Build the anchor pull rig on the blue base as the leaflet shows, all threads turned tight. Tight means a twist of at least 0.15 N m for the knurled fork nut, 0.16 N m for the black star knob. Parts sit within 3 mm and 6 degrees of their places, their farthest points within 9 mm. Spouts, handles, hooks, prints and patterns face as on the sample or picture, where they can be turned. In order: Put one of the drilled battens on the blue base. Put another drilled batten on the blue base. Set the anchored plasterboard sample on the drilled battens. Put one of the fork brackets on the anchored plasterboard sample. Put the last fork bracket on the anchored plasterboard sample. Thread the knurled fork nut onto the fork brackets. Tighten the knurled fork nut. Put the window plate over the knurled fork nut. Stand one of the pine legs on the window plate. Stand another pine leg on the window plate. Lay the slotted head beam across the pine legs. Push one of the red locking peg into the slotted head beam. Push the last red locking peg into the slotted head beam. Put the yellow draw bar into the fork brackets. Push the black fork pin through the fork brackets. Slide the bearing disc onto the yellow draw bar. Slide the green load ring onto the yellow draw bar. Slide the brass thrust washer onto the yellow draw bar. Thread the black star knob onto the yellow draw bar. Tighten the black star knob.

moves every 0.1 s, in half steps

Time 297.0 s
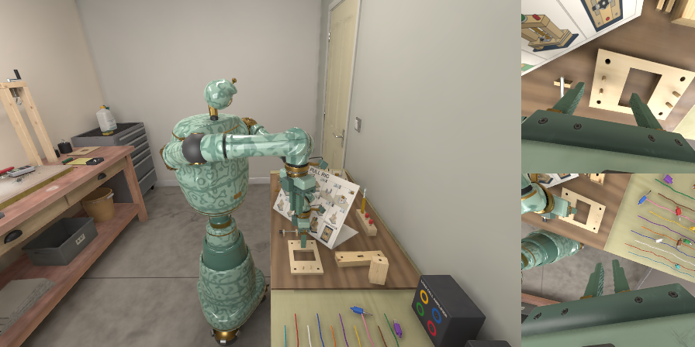C523 R521602413500600499554500416017e449551423 L536674464500600499495499400081e531602535

L502508500
L504520500
L504528500
L502530500
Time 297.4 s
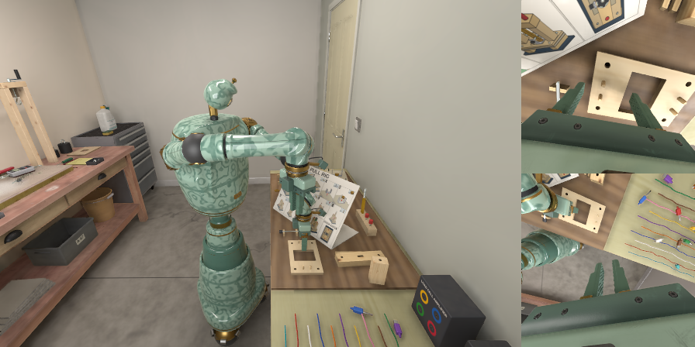C523 R521602413500600499554500416017e449551423 L537678464500600499495499400081e529604535

L500528500
L498524500
L500514500
hold
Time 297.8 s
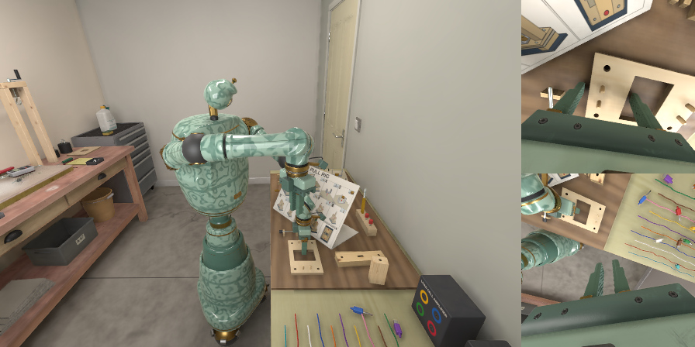C523 R521602413500600499554500416017e449551423 L537683464500600499496499400081e526607533

hold
hold
L498498502500500500460
L498498502500500500460
L500500500500500500460
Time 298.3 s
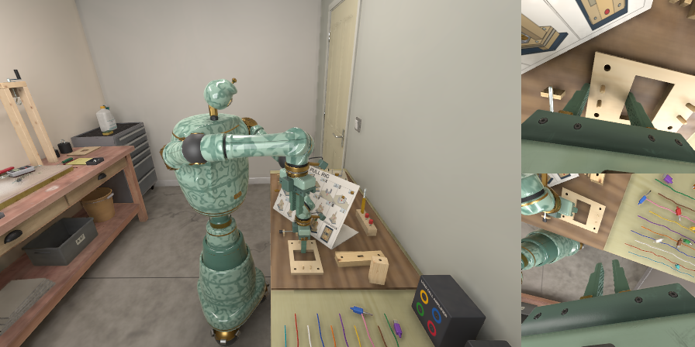C523 R521602413500600499554500416017e449551423 L536683464500600499495499400062e527607534

L500500500500500500490
L500500500500500500490
L500500500500500500490
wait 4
L500480500
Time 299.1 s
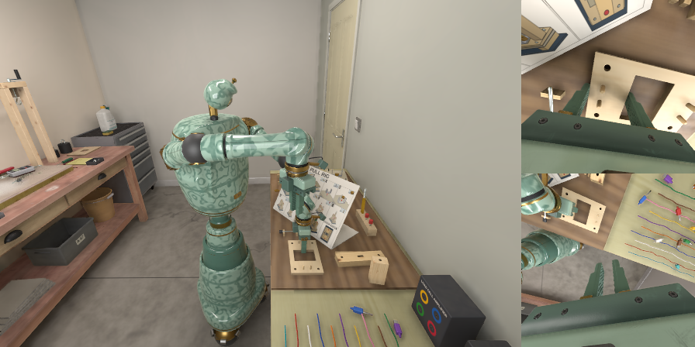C523 R521602413500600499554500416017e449551423 L537683464500600499495499400062e526607533

L500458502500498500500
L505432511500492500500
L513412522500486500500
L520398533500480500500
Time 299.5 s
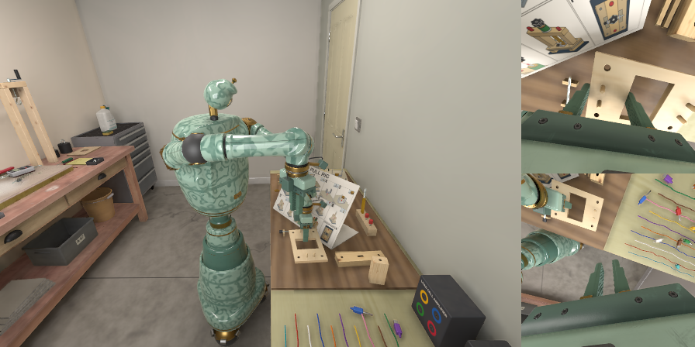C523 R521602413500600499554500416017e449551423 L539667467501600499503499400062e534599538

L523390541500474502500e552448551
L525386545500472502500e546448552
L527386546500472500500
L527386546500470500500
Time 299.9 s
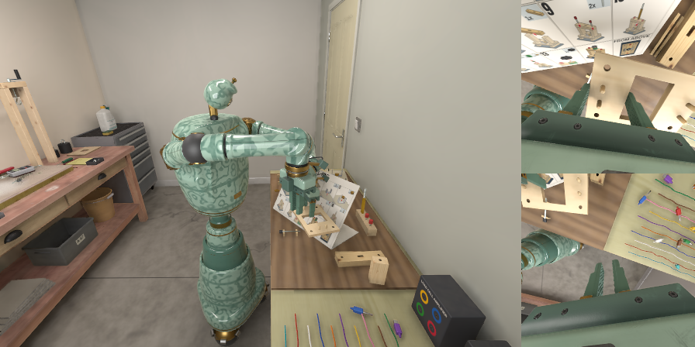C523 R521602413500600499554500416017e449551423 L544642477501600498524498403062e545587549

L525386545500470500500
L527386546502470500500
L528388548502470502500
L533396556500464500500
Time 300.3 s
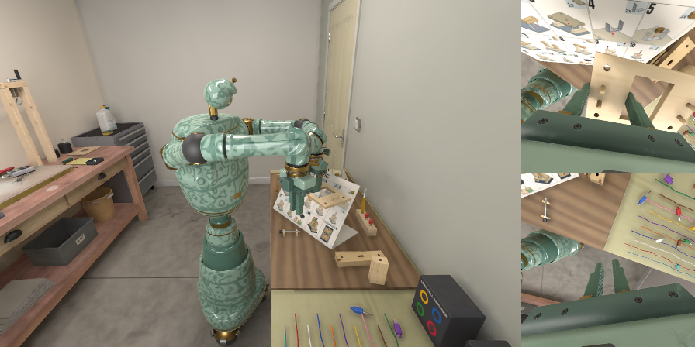C523 R521602413500600500554500416017e449551423 L549621486501600499543499410062e550573559

L538406569500456500500e515456562
L546424582500448500500e514468570
L553442591500442500500e512480582
L557456598500438500500
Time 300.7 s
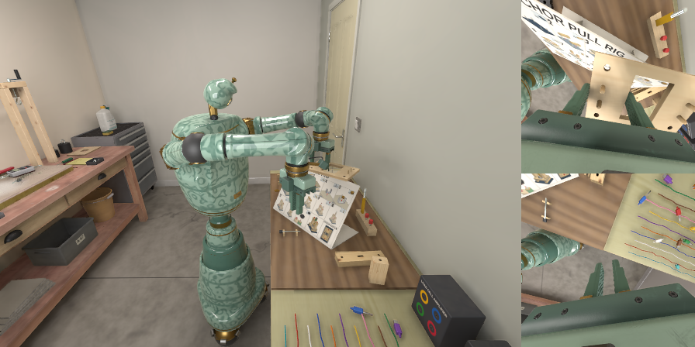C523 R521602413500600499554500416017e449550423 L559604503501600499574498432062e553565575

L558470602500434500500
L560476604500434500500
L560480606500434500500
L560482604500434500500
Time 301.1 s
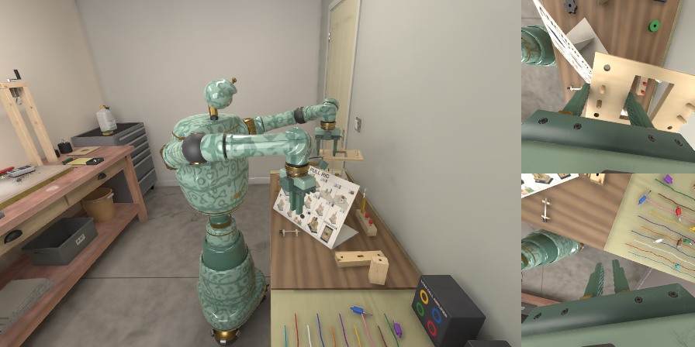C523 R521602413500600499554500416017e449551423 L574598529501600498598499482062e553564594

L560484604502432500500
L560488606502432498500
L560490606500434498500
L562494606500434500500
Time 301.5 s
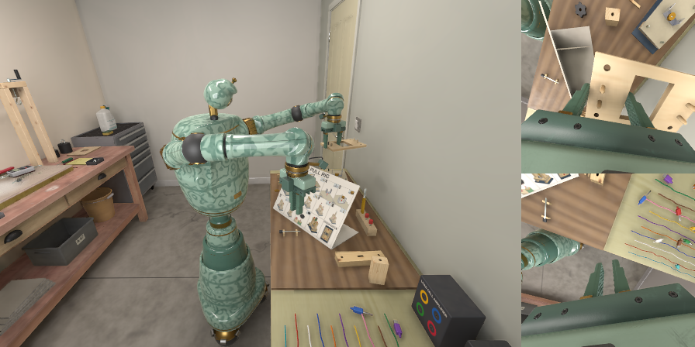C523 R521602413500600499554500416017e449551423 L587596552500600499595500532062e549564609

L562500606500432500500
L558518602500434498500
L555540595502440498500
L546566584502448498500
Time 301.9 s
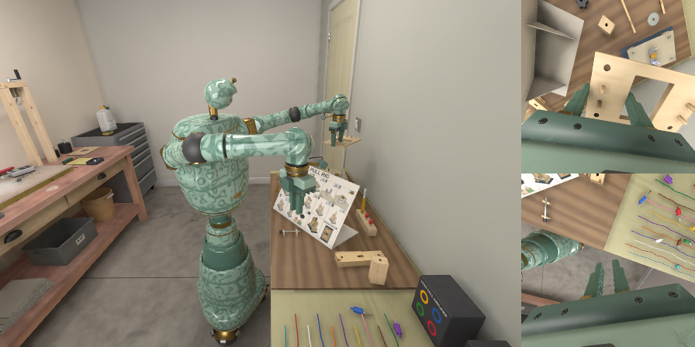C523 R521602413500600499554500416017e449551423 L598601571501600499573501569062e546567618

L540588571502454498500e488550529
L535600561500462498500
L530606554500466498500
L526606552500468498500
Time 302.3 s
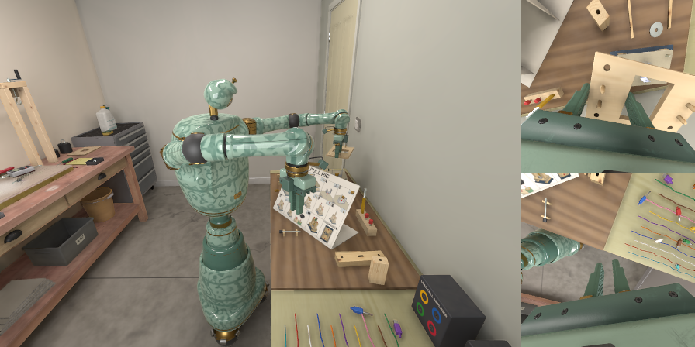C523 R521602413500600499554500416017e449551423 L607625586501600499546501589062e544577623

L526606552500468498500
L528608552502468498500
L528608550502470498500
L523600543500474498500
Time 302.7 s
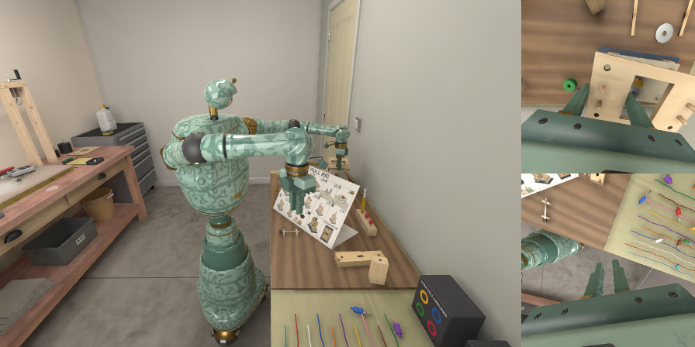C523 R521602413500600499554500416017e449551423 L613649596501600499524501597062e544586622

L518590534500478498500
L510570519
L503548506502496498500
L500524502
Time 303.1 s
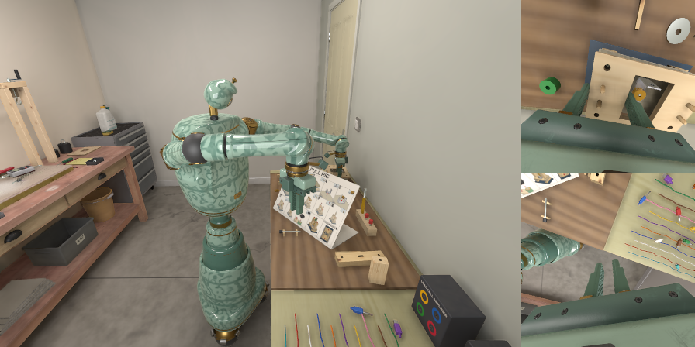C523 R521602413500600499554500416017e449551423 L615663600501600499516501599062e545593618

hold
hold
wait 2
L498500498502500500500
L496504498
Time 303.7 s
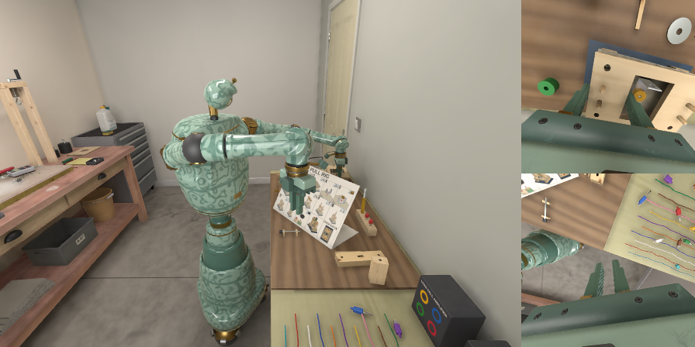C523 R521602413500600499554500416017e449551423 L615664600502600500516500599062e545594617

L498506500
L500508500
L498508500
L498506500
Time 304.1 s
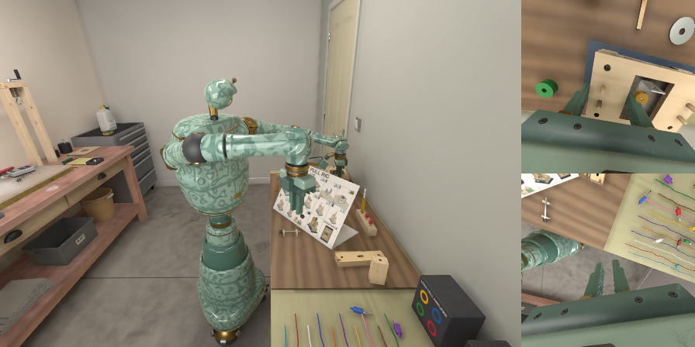C523 R521602413500600499554500416017e449551423 L615666600501600500516500599062e545595617

hold
hold
hold
L500508500
